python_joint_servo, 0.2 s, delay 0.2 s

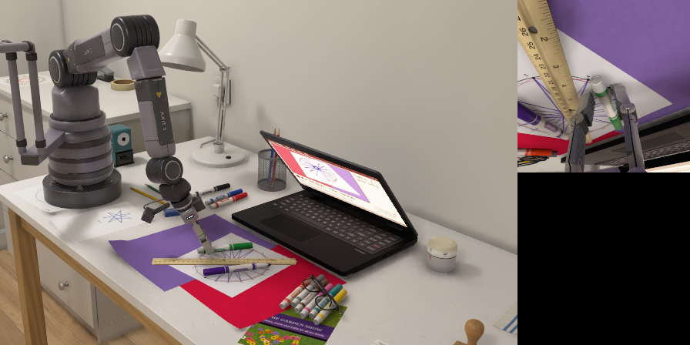R joints 48 65 100 -97 -23 34, 374 -305 773, 42 12 -90, -30 95 -2, 22. Camera 556 -1588 1432, -5 93 -35, 100 6 2
arm.servo_j([0.846, 1.132, 1.751, -1.690, -0.404, 0.589])
arm.gripper.move(0.022)

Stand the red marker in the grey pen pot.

arm.servo_j([0.843, 1.088, 1.779, -1.725, -0.406, 0.630])
